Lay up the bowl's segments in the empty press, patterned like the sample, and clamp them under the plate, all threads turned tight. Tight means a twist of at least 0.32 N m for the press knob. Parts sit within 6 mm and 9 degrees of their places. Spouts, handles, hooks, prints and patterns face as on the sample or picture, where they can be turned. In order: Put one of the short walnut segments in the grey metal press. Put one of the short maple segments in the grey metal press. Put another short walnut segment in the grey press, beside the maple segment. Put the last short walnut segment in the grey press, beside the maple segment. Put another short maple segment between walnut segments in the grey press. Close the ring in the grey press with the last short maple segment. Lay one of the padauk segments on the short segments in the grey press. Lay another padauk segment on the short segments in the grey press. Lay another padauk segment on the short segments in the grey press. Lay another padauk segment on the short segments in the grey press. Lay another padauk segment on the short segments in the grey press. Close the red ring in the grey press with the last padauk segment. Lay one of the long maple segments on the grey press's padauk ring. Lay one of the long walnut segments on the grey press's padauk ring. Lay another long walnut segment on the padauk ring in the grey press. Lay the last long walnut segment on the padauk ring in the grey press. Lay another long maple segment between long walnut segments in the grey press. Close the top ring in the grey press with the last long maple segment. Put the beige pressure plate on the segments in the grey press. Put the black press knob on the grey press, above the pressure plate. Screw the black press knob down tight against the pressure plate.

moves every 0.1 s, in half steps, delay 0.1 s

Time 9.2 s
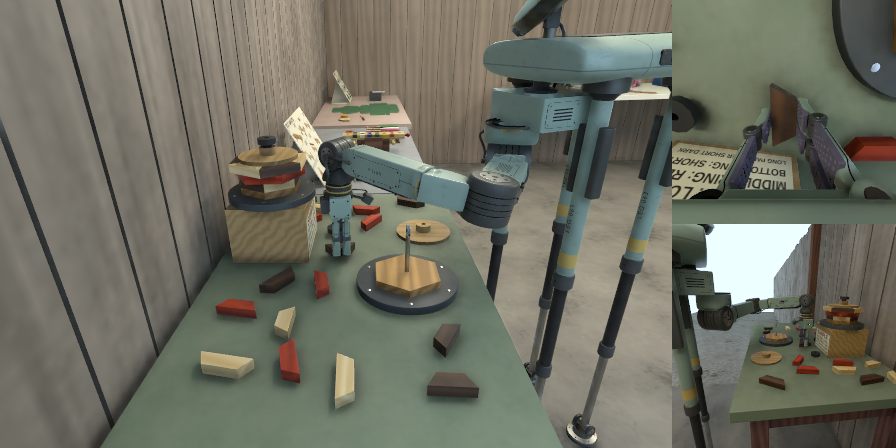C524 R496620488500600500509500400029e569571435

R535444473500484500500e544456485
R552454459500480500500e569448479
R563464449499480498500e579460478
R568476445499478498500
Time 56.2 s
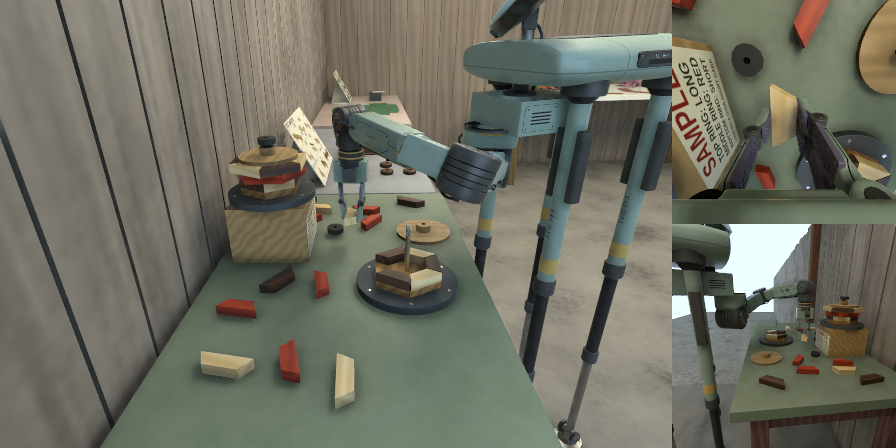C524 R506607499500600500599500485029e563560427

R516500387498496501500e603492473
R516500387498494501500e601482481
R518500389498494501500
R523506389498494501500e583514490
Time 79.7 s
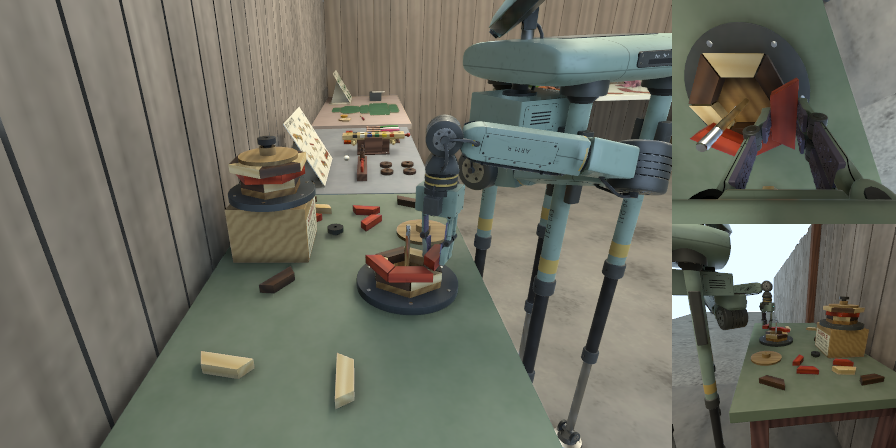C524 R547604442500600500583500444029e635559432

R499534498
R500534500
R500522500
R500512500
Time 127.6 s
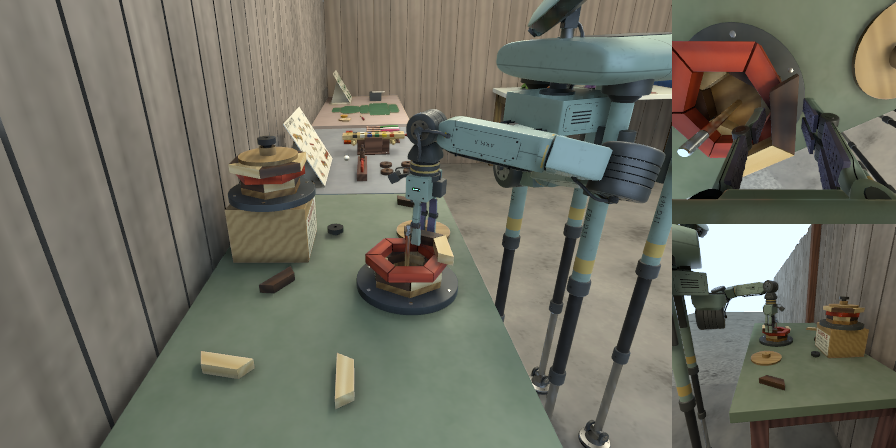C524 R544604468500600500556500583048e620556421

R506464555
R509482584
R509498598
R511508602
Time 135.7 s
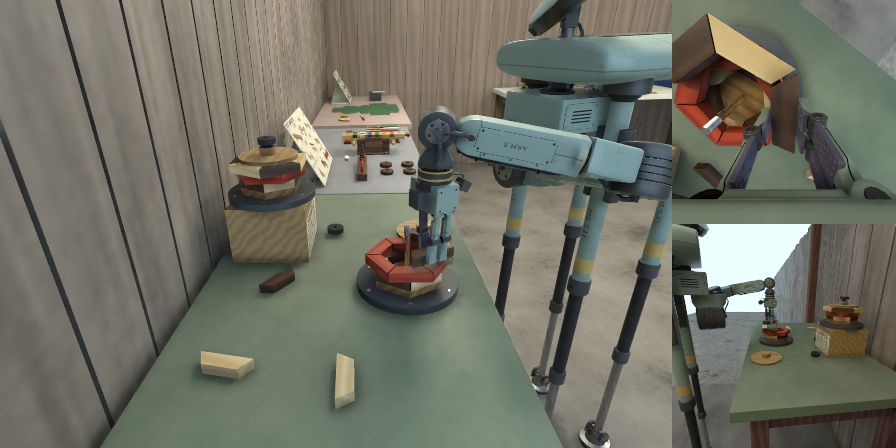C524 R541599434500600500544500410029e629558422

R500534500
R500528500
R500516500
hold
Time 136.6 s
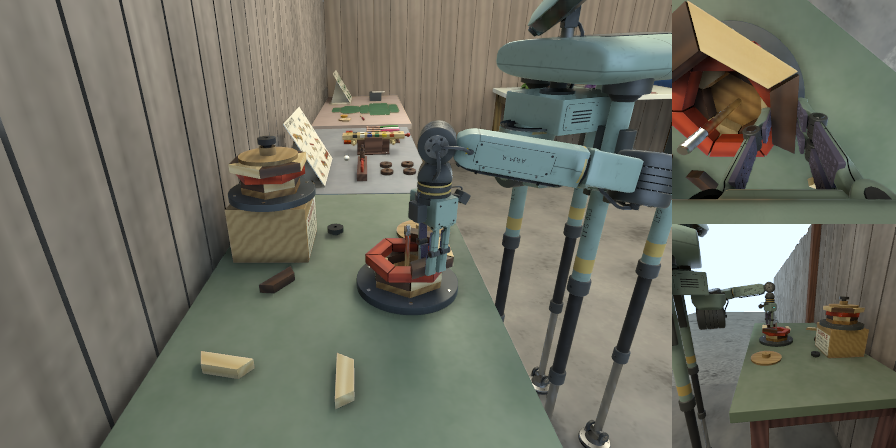C524 R541606434500600500544500410031e629561421

hold
hold
hold
R500496500
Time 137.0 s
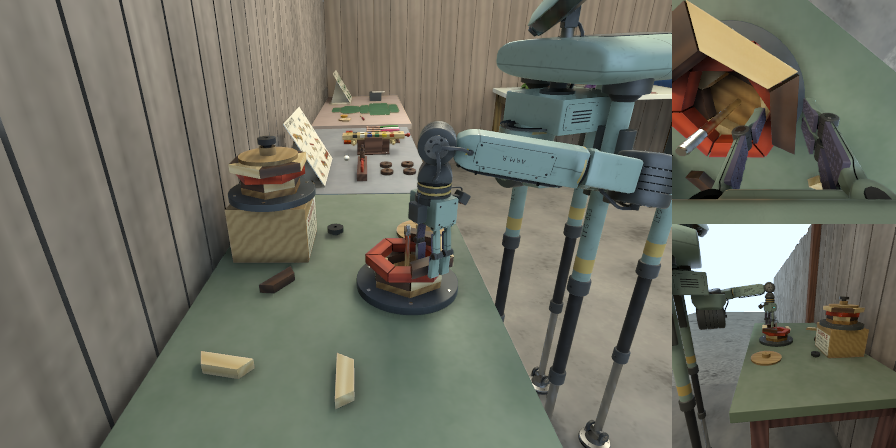C524 R541606434500600500544500410048e629561421

R500474500
R494454502
R463458510500496500500
R428474519500490500500
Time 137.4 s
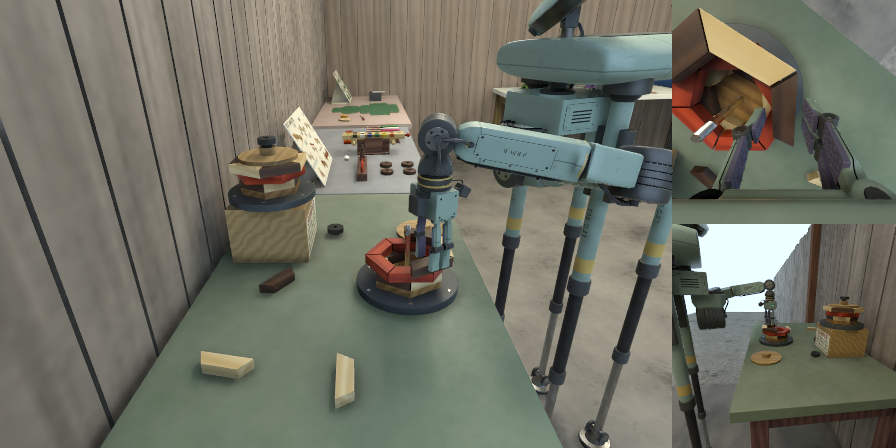C524 R540599435500600500544500410047e626557421

R406494527500486500500
R399510527500484500500
R394518529500484500500
R394520529498486501500
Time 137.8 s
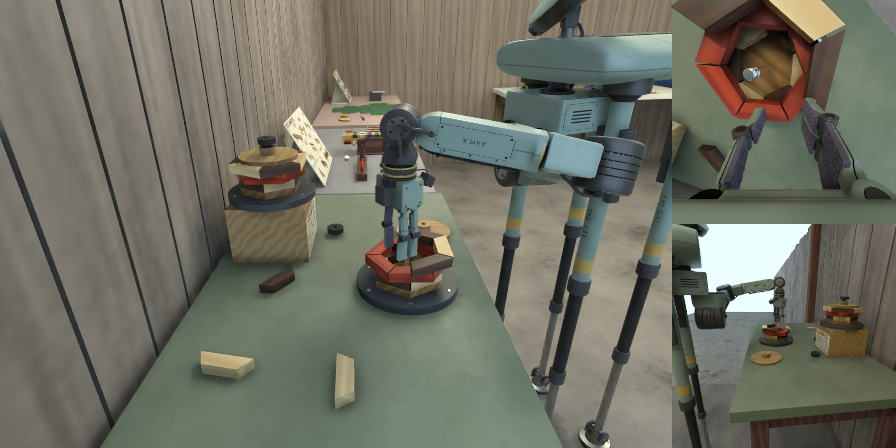C524 R520599440501600500553500415047e604554423

R395522526499486503500
R397524526499484503500
R397528528501484502500
R397528528501486502500
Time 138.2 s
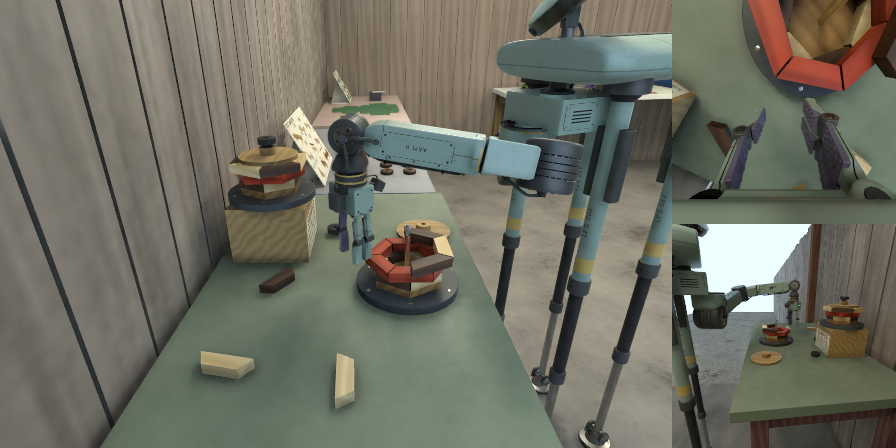C524 R497603446501600500562499422047e582555428

R395530526499486503500
R397534526499484503500
R399536527499484503500
R401540526499486503500
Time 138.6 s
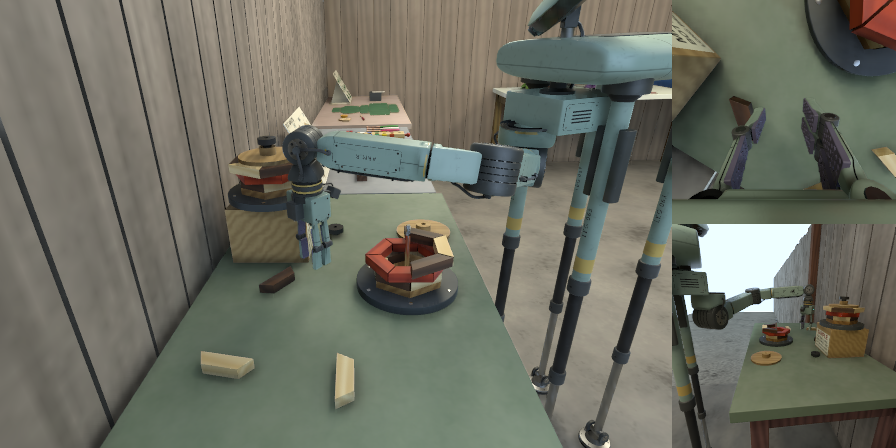C524 R475610452501600501571500429047e561560440

R422542519499488503500
R445538512499490503500
R472524505
hold
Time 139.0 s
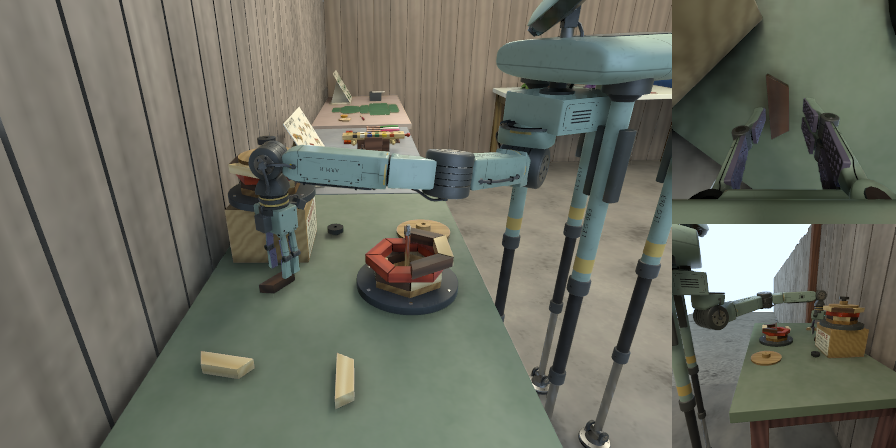C524 R460618456501600500576500435047e549564449

hold
hold
R499518498500498500500
R500534500500496500500
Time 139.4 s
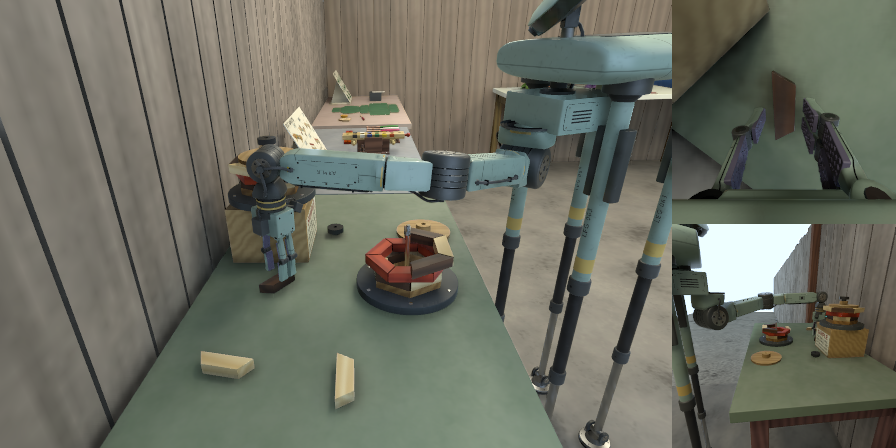C524 R460619456500600500576500435047e549565449

R502534499
R502524499
R500512500
hold
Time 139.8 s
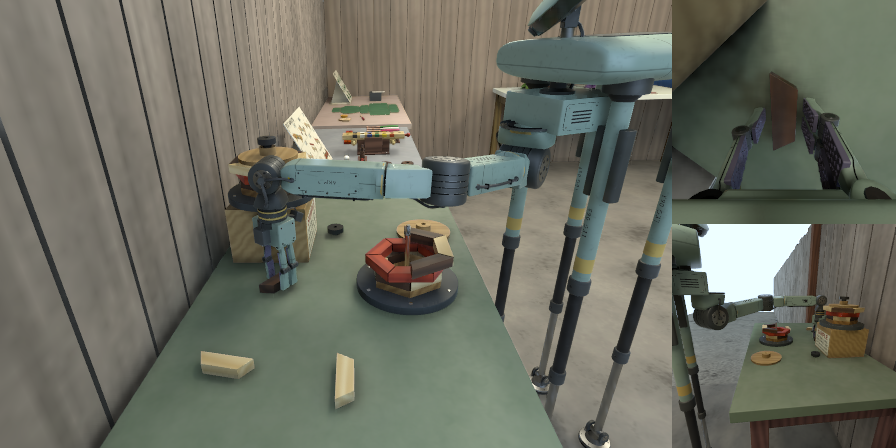C524 R460625456500600500577500437047e550568448

hold
hold
R500498500500500500474
hold
R500500500
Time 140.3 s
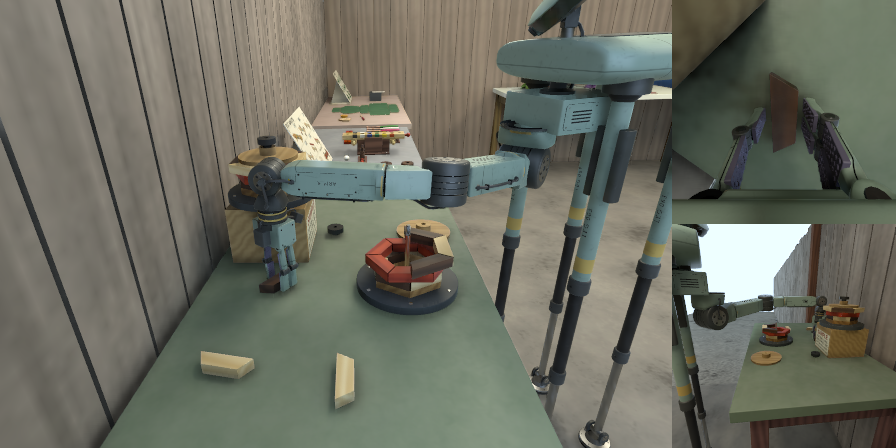C524 R460625456500600500577500437042e550568448

hold
hold
hold
hold
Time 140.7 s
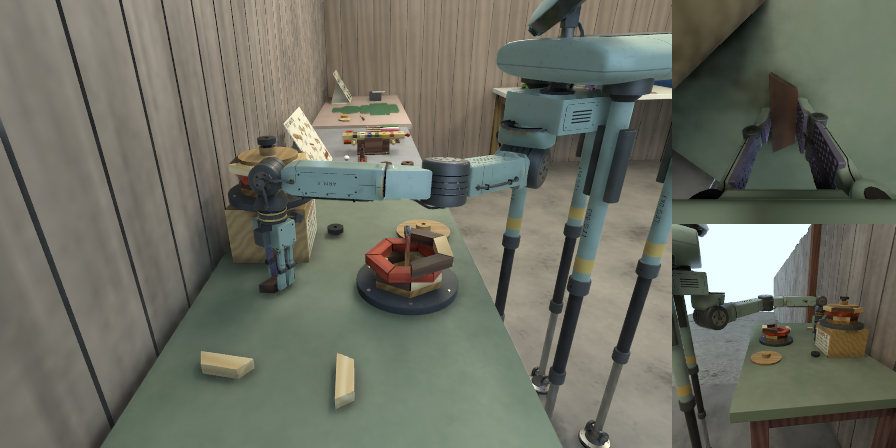C524 R460625456500600500577500437030e550568448

hold
R500486500
R500460500
R515438499500494500500
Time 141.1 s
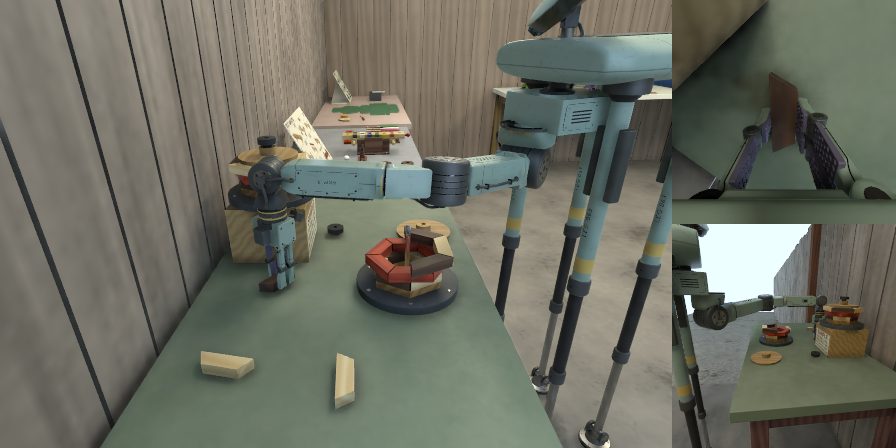C524 R460621456500600500577500437029e550566448

R539434498500484500500
R563440494500476500500
R580450494502472499500
R589458496501470497500
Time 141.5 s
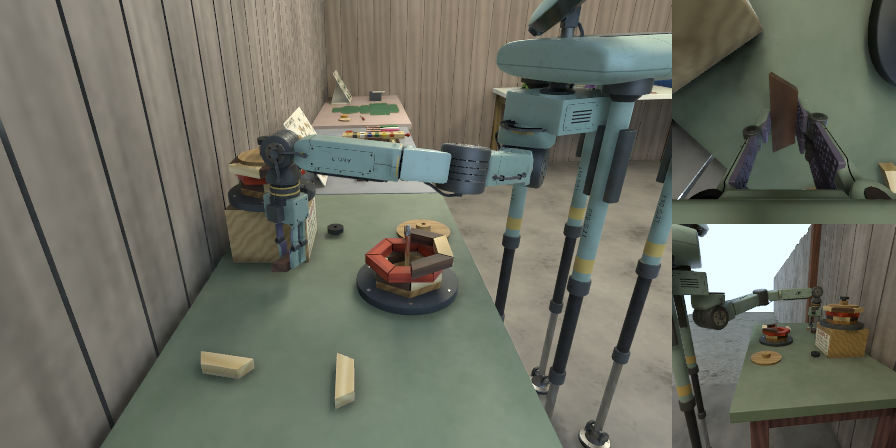C524 R472608456499600500587501450029e561558440

R595460494501470497500
R597464493501470497500e586464461
R597468493501470497500
R597472495501472497500
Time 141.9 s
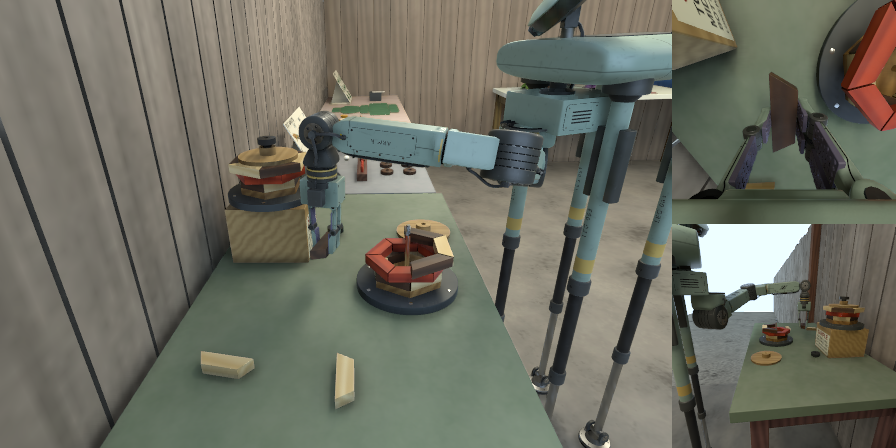C524 R493600454499600499596500471029e580550431

R597478495502472499500
R591488495502472499500
R572504495501478497500
R543510496501486497500
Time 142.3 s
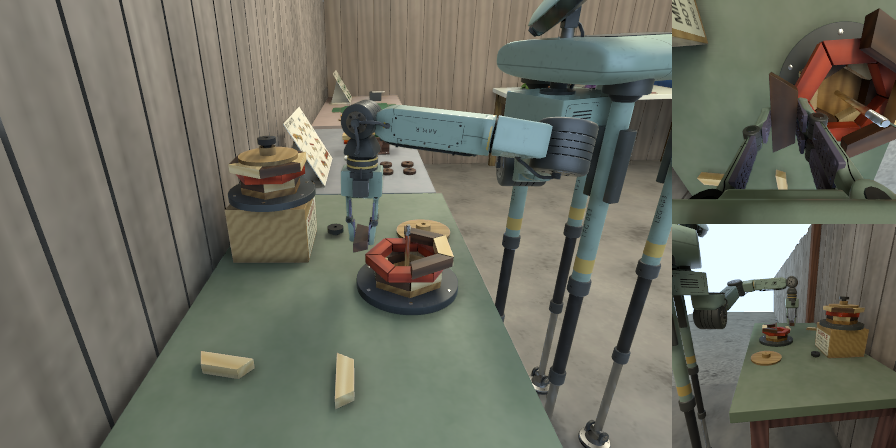C524 R512598453499600499599501489029e598547426

R518506498
R504502501
hold
hold
R500518500500498500500
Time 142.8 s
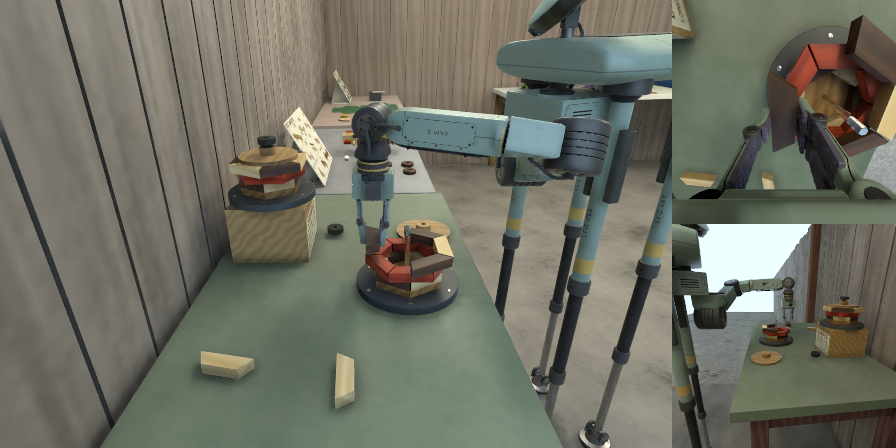C524 R514599453500600500600500492029e600547426

R500534500
R500532500
R500522500
R500512500
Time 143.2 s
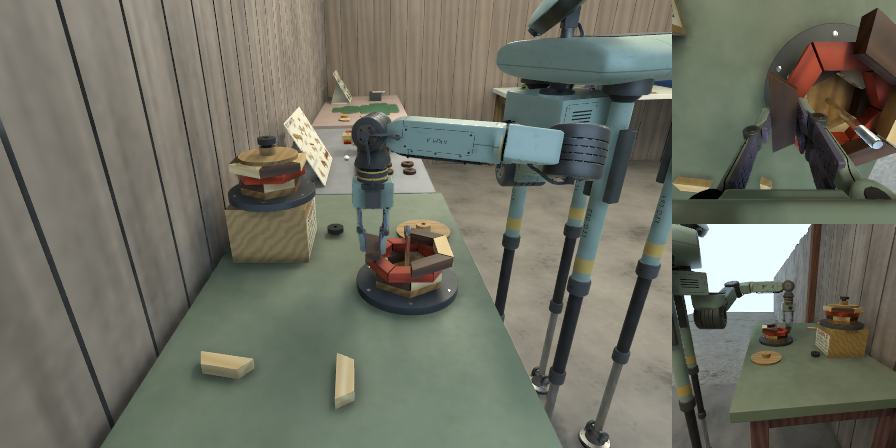C524 R514605453500600500600500493029e600549425

hold
hold
R500502500500500500518
hold
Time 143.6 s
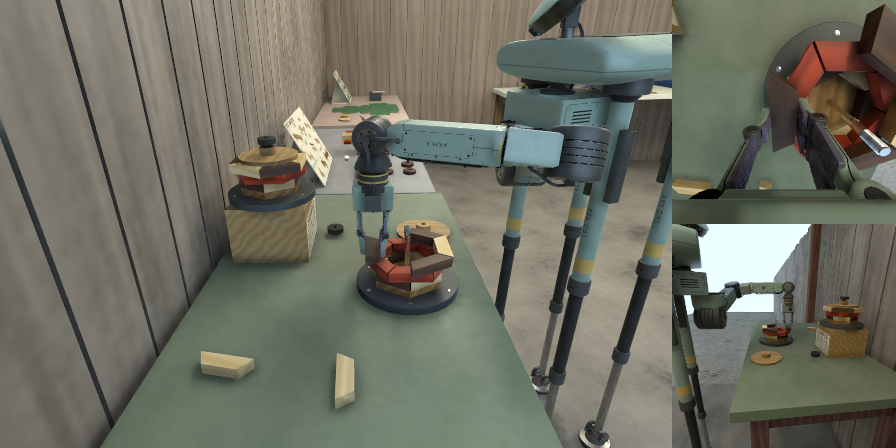C524 R514605453500600500600500493029e600550425

hold
hold
hold
hold
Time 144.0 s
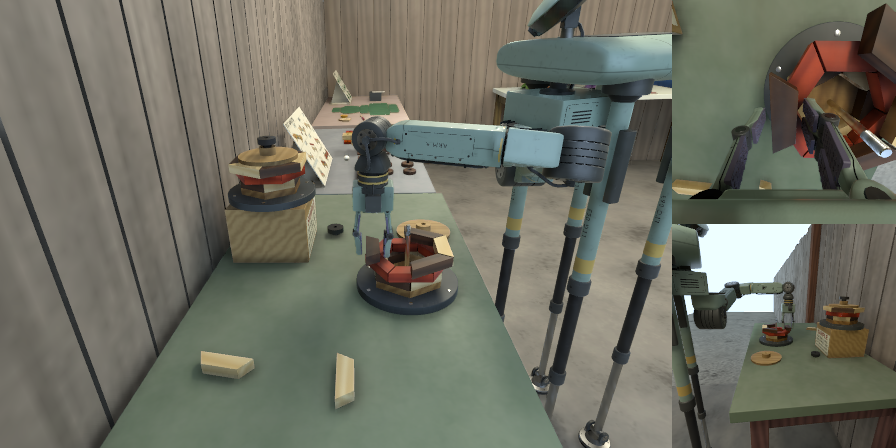C524 R514606453500600500600500493048e600550425

R500486500
R500462500
R495448510500502500500
R485448532500506500500
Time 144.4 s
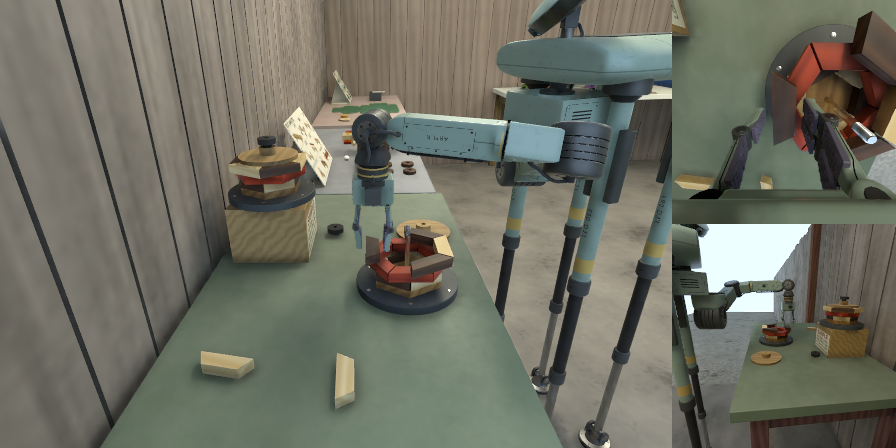C524 R514599454500600500600500492047e599547426

R475456552500508500500
R468468568500506500500
R464480577500506500500e434506518
R463490578500508500500e430518517
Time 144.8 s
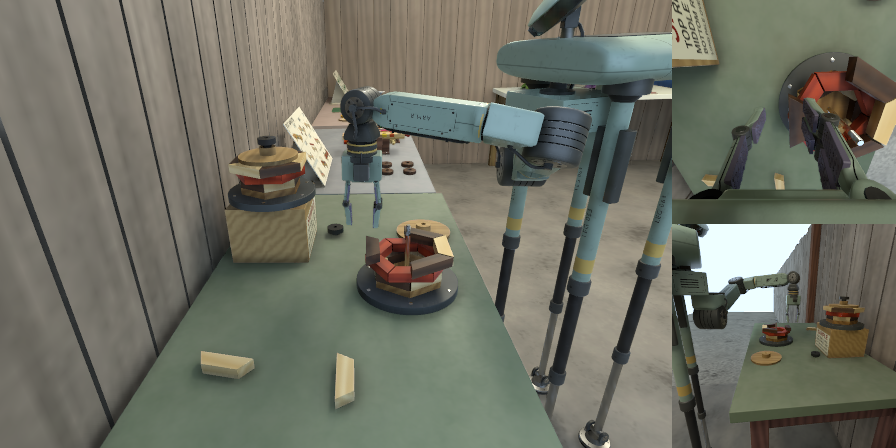C524 R507591467500600500599500487047e588544430

R466502570500508500500e439508520
R475514552500506500500
R485516532
R494510513
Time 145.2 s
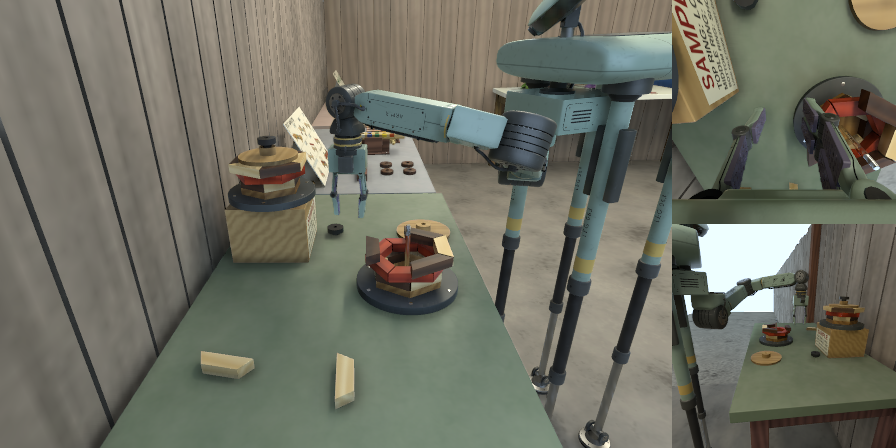C524 R502593479500600499598500483047e578545434

hold
hold
hold
B502502501
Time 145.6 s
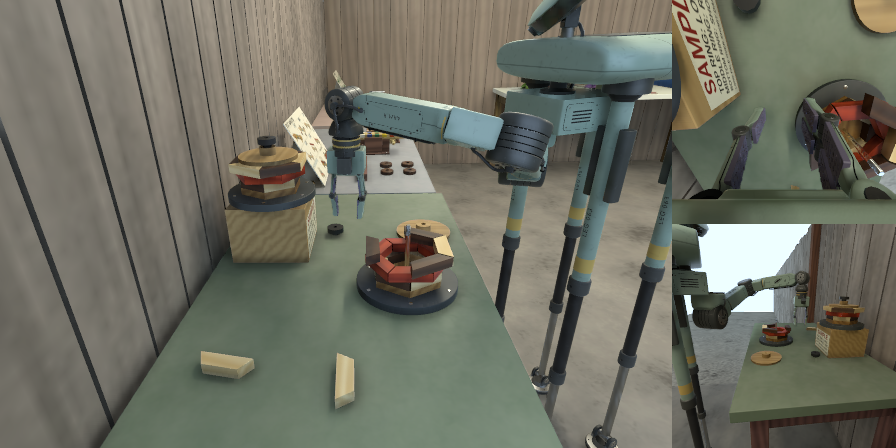C524 R501593480500600500599500483047e578546434

B504507503
B506513505
B508518507
B511523509
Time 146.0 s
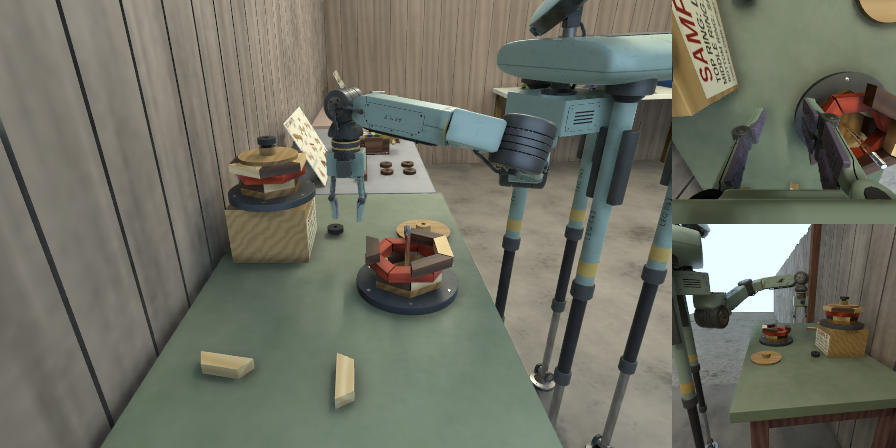C524 R501593472500600500599500484047e578546427

B513527511
B514531512
B515534513
B517536514
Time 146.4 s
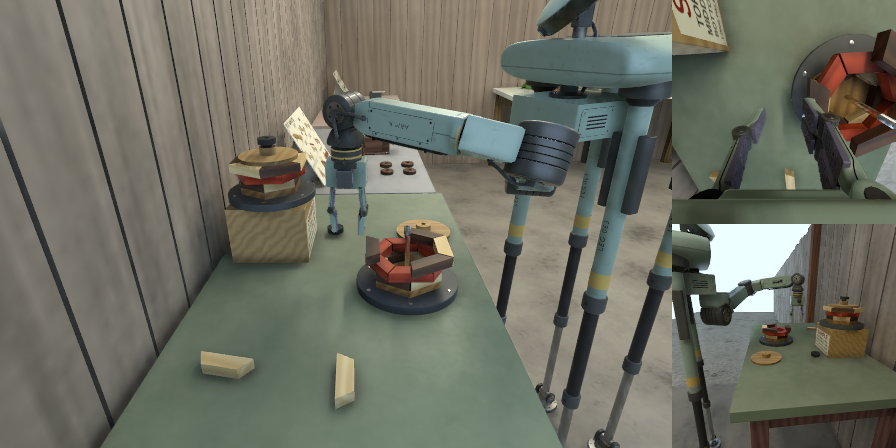C524 R501593452500600500599500488047e580546409

B518539516
B519542517
B520543517
B520543517
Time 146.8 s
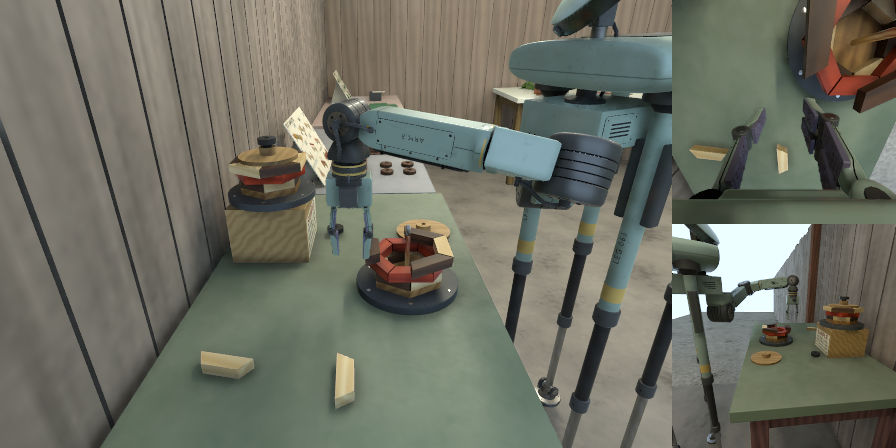C524 R502593424500600500600500493047e583546386

B520543517
B519543517
B519541516
B518538515
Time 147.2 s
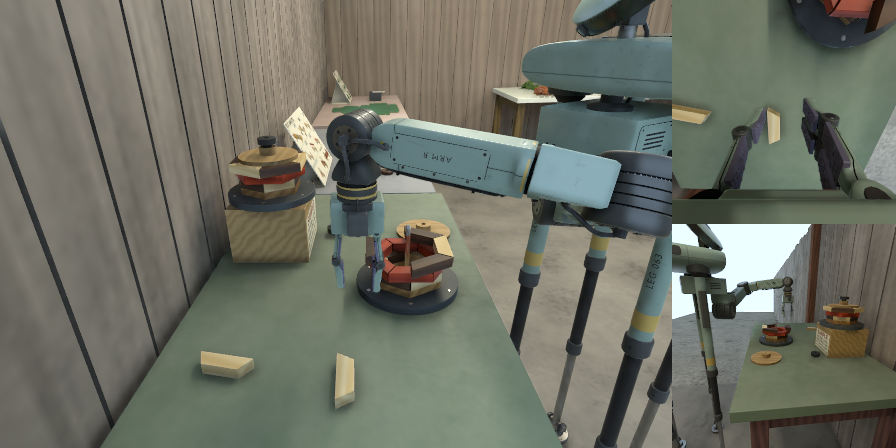C524 R504593395500600500600500498047e587546361

B516535514
B515532513
B513528511
B512525510
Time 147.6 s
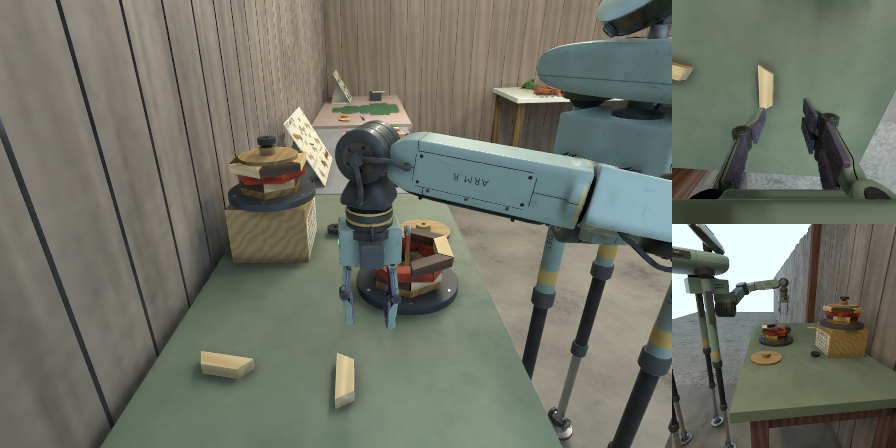C524 R507593373500600500600500502047e591546343

B510521508
B507515506
B504510504
B502505502
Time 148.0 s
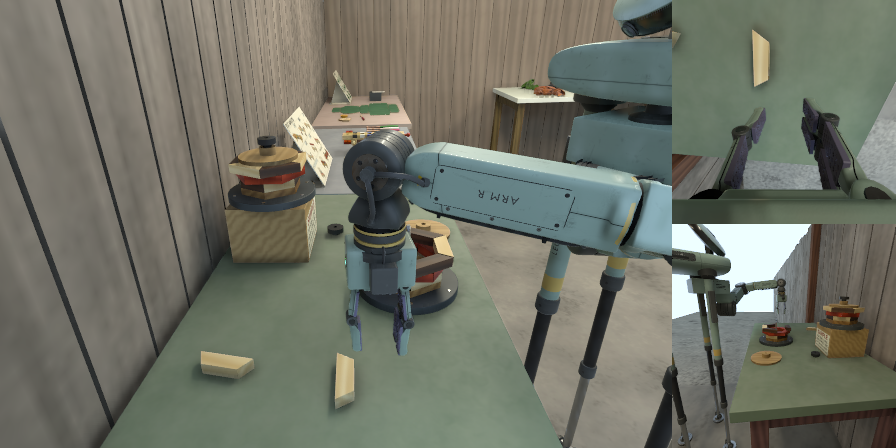C524 R508593362500600500600500504047e593546333

hold
hold
hold
hold
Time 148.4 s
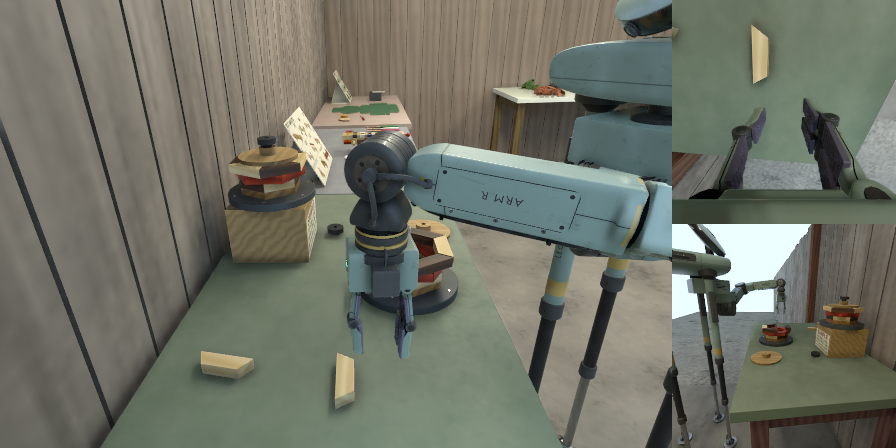C524 R509593362500600500600500504047e593546333

R498504502
R491518513500502500500
R481536526500504500500
R470552540500504500500
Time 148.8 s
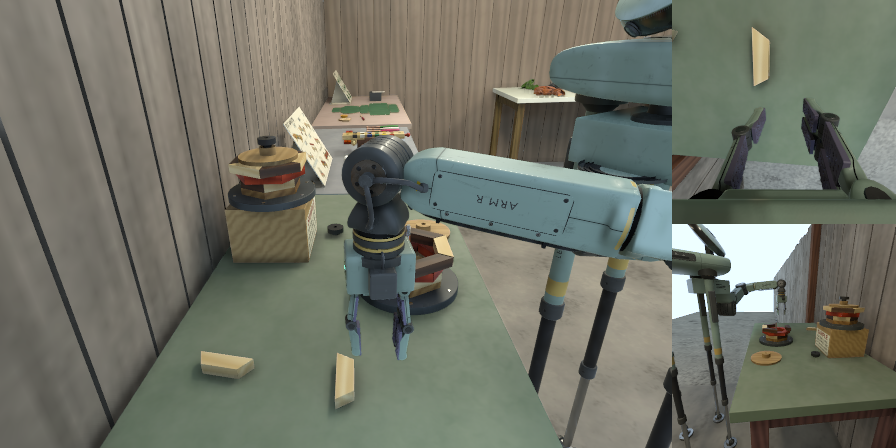C524 R506597365500600500600500502047e590547333

R463564546500506500500
R461570551500506500500
R463568548500506500500
R472560539
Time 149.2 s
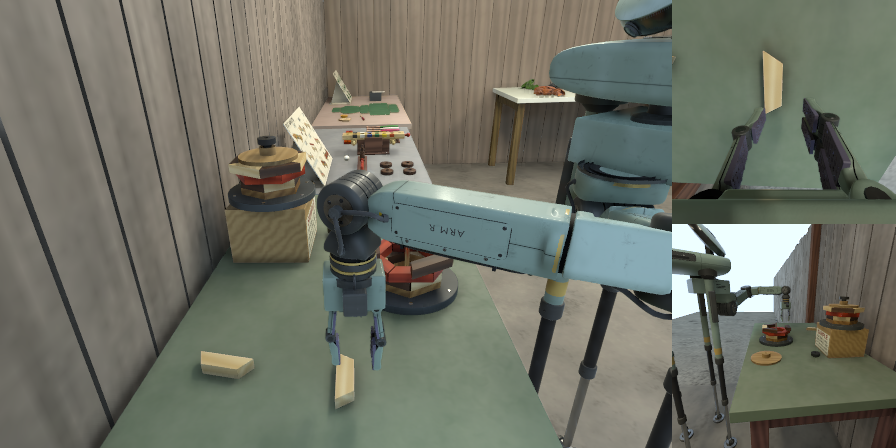C524 R499612375501600500600499498048e579553335

R481550526500504502500
R491528513
hold
R500500500
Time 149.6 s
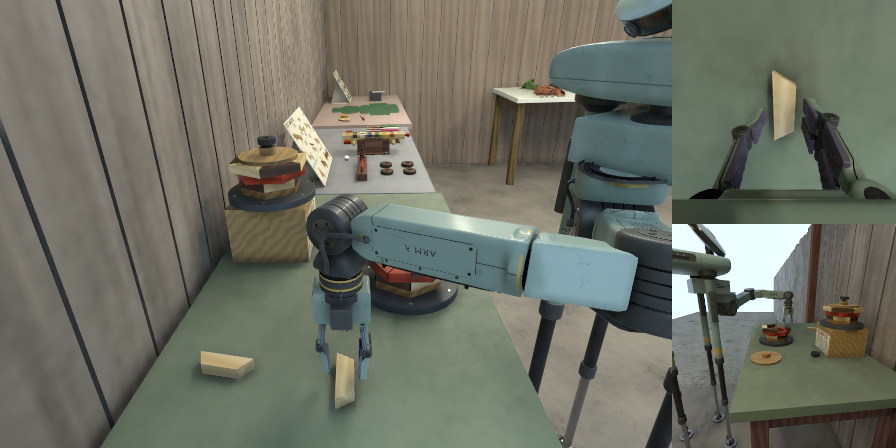C524 R496618379500600500600500496047e575556336

hold
R500504498
R502518500
R502532500
R500530500
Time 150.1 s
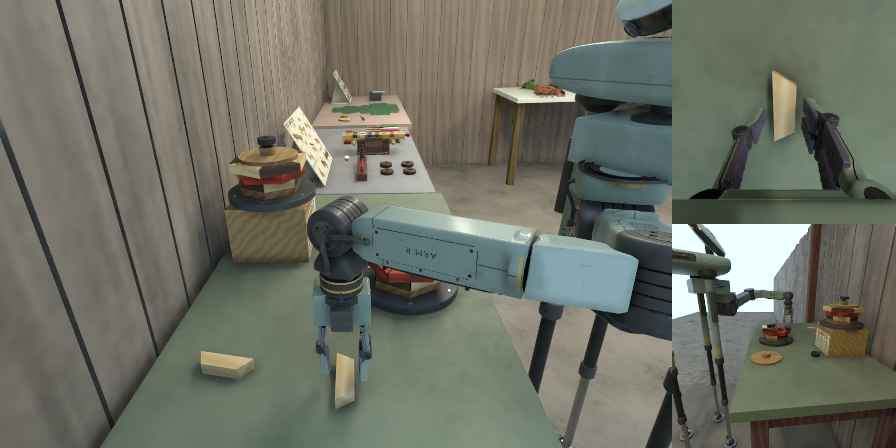C524 R496621379500600500600500496047e575558335

R498522500
R500512500
hold
hold
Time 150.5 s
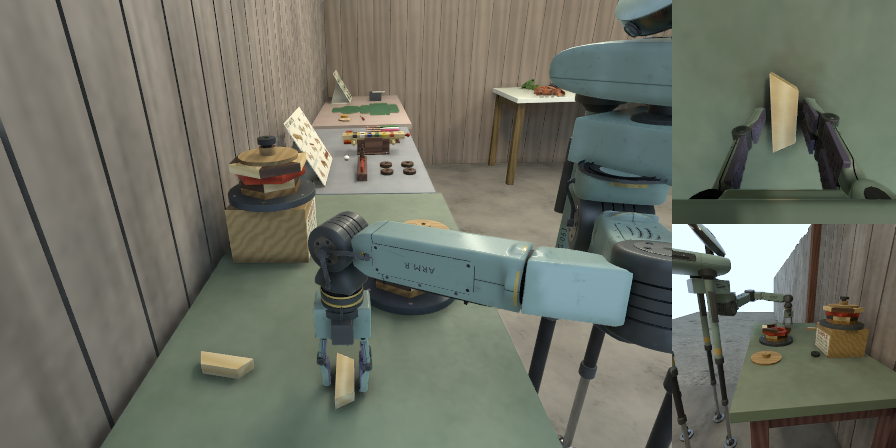C524 R496625378500600500600500496048e575559335

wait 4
R500500502
hold
hold
hold
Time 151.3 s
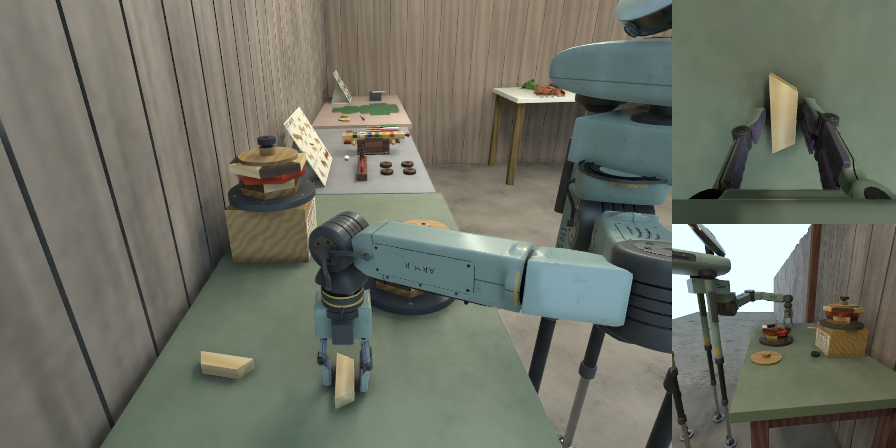C524 R496625379500600500600500496048e575559335

R500500500502500500474
hold
R500500498500500500500
hold
R500500500
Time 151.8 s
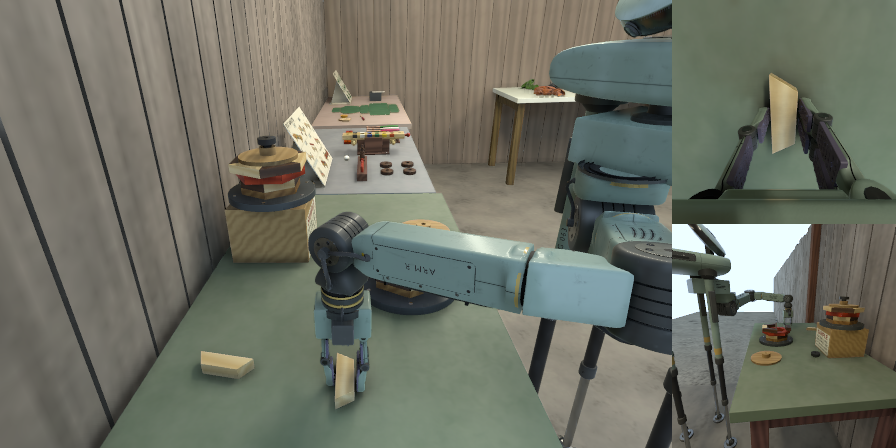C524 R496625379500600500600500496030e575560335

hold
hold
hold
R500486500
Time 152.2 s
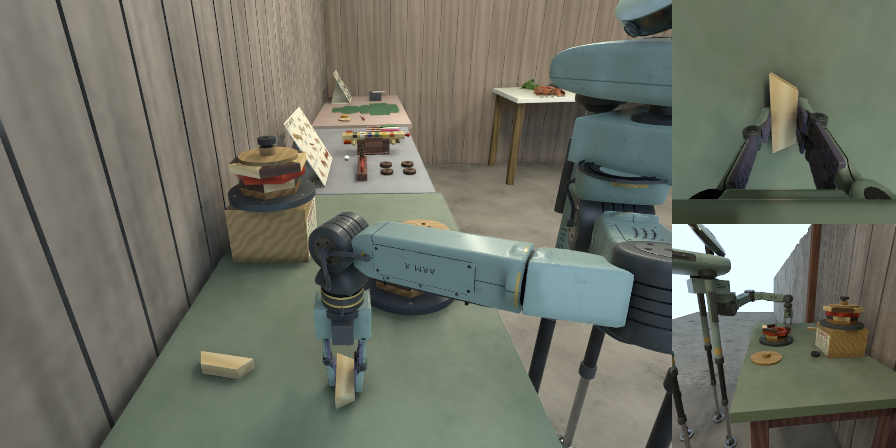C524 R496625379500600500600500496029e575560335

R500460500
R505442510500494500500
R513440529500480500490
R523450548500470498500
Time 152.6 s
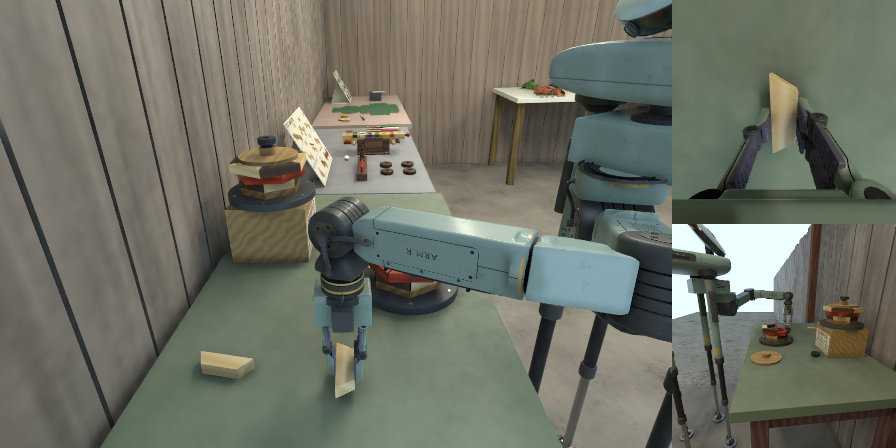C524 R497616380500600500600500500029e576554336

R529458563500466498500
R530466569500466500500e493476513
R532468573502464500500e487494509
R534470571502464500500e483494512
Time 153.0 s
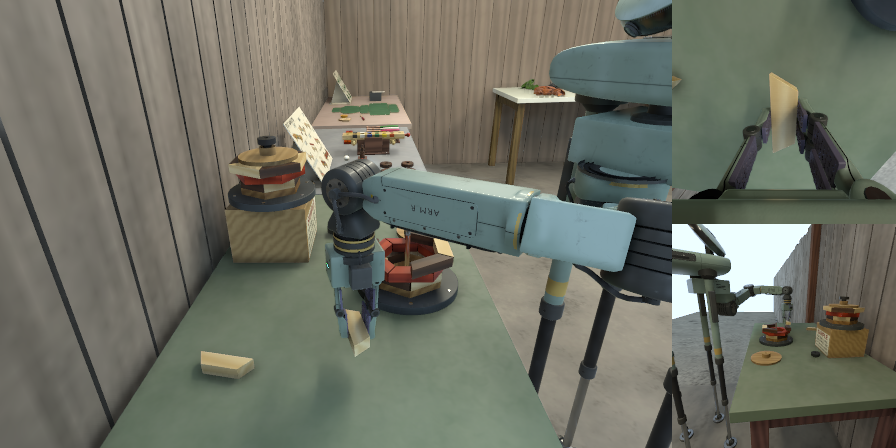C524 R503607394500600500597500525029e574548339

R534474573502464498500e477498513
R534476573500466498500e473500515
R534478573500464500500e476486521
R534478573500464500500e475482525
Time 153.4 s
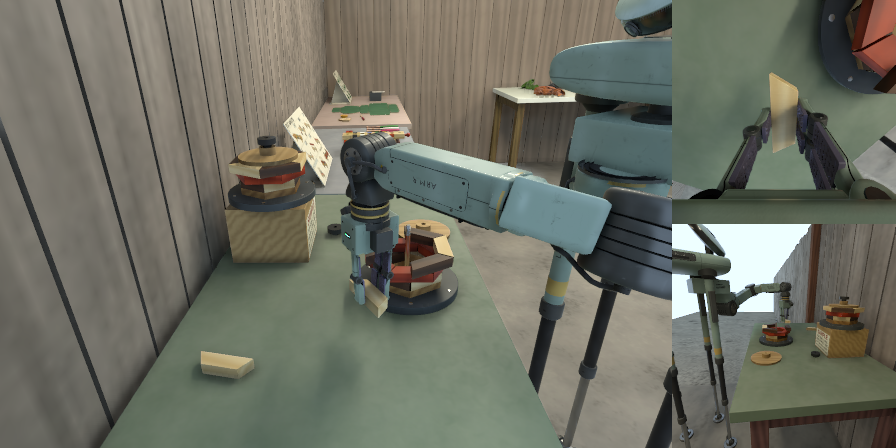C524 R511602410500600500587500550029e570547342

R535478577502464500500e467494526
R532482575502464498500e461504526
R535486577502464498500e455506531
R532496567500468500500e465496530
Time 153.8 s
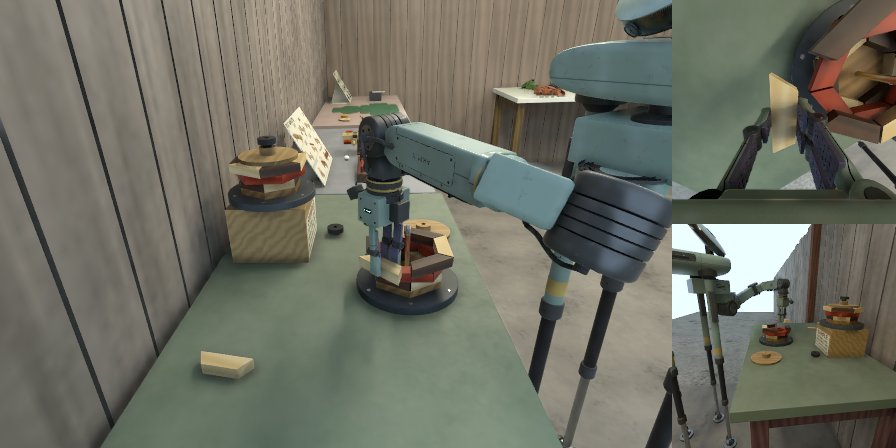C524 R518597426500600500570500572029e561546349

R526508553500474500500e471500525
R516510532500482500500e477510515
R506506513e489510505
R500502502502498500500e498504500
